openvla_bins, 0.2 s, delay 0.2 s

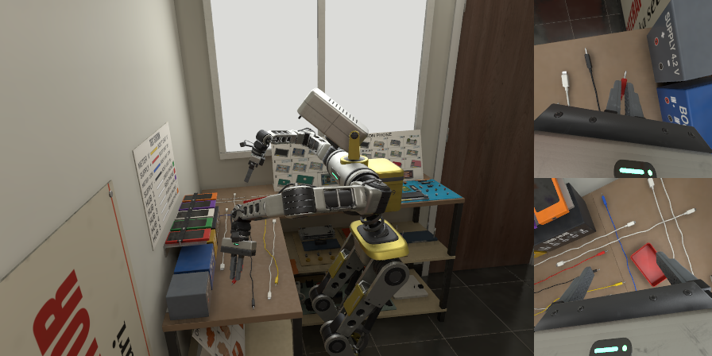R -92 -13 1611, -38 86 34, 7 -34 94, 110. L -107 329 1093, -11 99 -12, -94 -6 33, 9. Base. Camera 740, -6 -94 -34

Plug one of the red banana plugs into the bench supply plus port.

128 128 128 128 128 128 255 128 131 121 130 155 138 0 128 128 128
